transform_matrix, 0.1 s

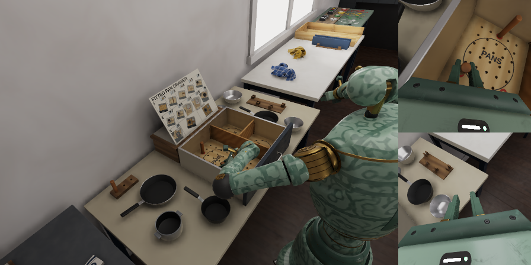R 551 -383 948, 70 -19 -69, -26 -97 0, 26. L 498 358 816, 51 44 -74, 65 -76 0, 19. Base. Camera -280 779 1768, 72 -29 -63, -43 -90 -8
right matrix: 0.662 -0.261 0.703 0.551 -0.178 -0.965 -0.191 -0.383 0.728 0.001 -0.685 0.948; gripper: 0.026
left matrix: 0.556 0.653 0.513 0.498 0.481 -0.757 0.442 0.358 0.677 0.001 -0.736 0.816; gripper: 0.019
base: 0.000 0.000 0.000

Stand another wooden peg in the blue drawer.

right matrix: 0.661 -0.261 0.703 0.551 -0.178 -0.965 -0.191 -0.383 0.729 0.001 -0.685 0.948
left matrix: 0.557 0.653 0.513 0.498 0.481 -0.757 0.442 0.359 0.677 0.001 -0.736 0.816; gripper: 0.000
